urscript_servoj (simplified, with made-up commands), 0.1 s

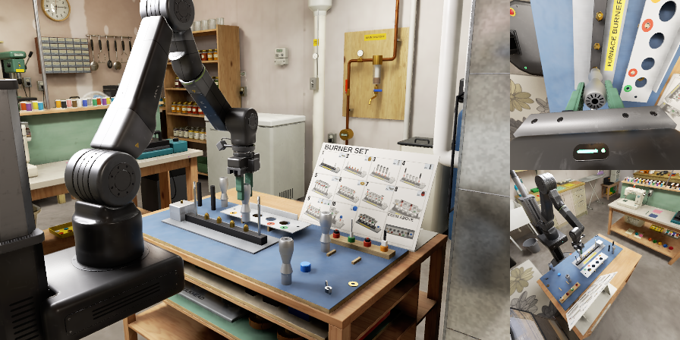R joints -12 40 95 0 46 -89, 522 31 161, 0 0 -100, 98 20 0, 35. Torso joints 479. Base. Camera -365 -853 524, 71 67 -22, 68 -73 -2
servoj([-0.2079, 0.6898, 1.6562, -0.0025, 0.7986, -1.5605])
rq_move(174)
set_torso([0.479])
set_base([0.000, 0.000, 0.0000])

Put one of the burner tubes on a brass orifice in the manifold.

servoj([-0.2089, 0.7004, 1.6603, -0.0025, 0.7819, -1.5600])
rq_move(184)
